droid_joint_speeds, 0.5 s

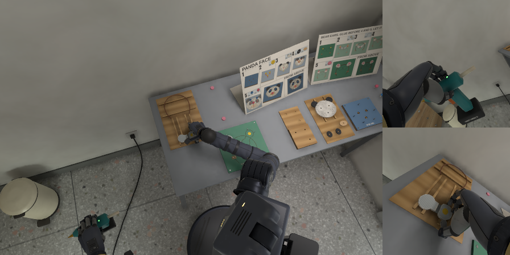R joints -19 29 16 116 10 -71 52, 407 -448 19, 11 10 -99, 68 -73 0, 28, tips 15 17 109, 16 76 109, 6 44 74, -10 40 66, -22 39 59. L joints 50 55 -45 115 64 -37 11, 579 135 312, 42 -38 -83, -62 55 -56, 35, tips 15 -25 124, 21 -74 126, 4 -75 125, -12 -75 121, -27 -70 109. Torso joints 741. Base. Camera 197 81 1440, 15 -37 -92, -94 -35 -1

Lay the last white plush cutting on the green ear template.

[0.00, -0.01, -0.01, -0.02, -0.02, 0.03, 0.00, 0.74, 0.002, 0.010, -0.002, 0.000, -0.008, -0.002, 0.000, 0.000, 0.000, 0.000, 0.000, 0.000, 0.000, 0.000, 0.000, 0.00, 0.00, 0.00, 0.00, 0.00, 0.00, 0.00, 0.78, 0.000, 0.000, 0.000, 0.000, 0.000, 0.000, 0.000, 0.000, 0.000, 0.000, 0.000, 0.000, 0.000, 0.000, 0.000, 0.000, 0.000, 0.000, 0.000]
